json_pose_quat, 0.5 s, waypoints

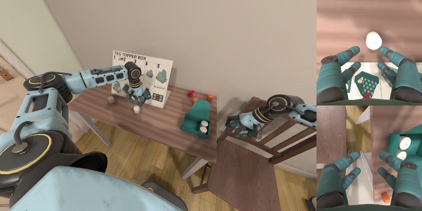R 527 -172 91, -2 26 -97, -7 96 26, 36, tips 19 -26 131, 19 26 131, -19 26 131, -19 -26 131. L 481 364 80, 1 1 -100, -10 99 1, 36, tips 18 26 131, 19 -26 131, -19 -26 131, -19 26 131. Base. Head 27 48. Camera 124 37 567, 59 31 -74, 46 -89 0
{"right": {"position": [0.527, -0.172, 0.091], "rotation": [0.006, 0.034, -0.991, -0.130], "gripper": 0.036, "thumb": [0.019, -0.026, 0.131], "index": [0.019, 0.026, 0.131], "middle": [-0.019, 0.026, 0.131], "ring": [-0.019, -0.026, 0.131]}, "left": {"position": [0.481, 0.364, 0.080], "rotation": [0.006, -0.050, 0.999, 0.006], "gripper": 0.036, "thumb": [0.018, 0.026, 0.131], "index": [0.019, -0.026, 0.131], "middle": [-0.019, -0.026, 0.131], "ring": [-0.019, 0.026, 0.131]}, "base": [0.000, 0.000, 0.000], "head": [0.480, 0.838]}

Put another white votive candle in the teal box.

{"right": {"position": [0.527, -0.172, 0.092], "gripper": 0.035, "ring": [-0.019, -0.027, 0.131]}, "left": {"position": [0.448, 0.586, 0.080], "rotation": [-0.003, -0.029, 0.993, 0.112]}}
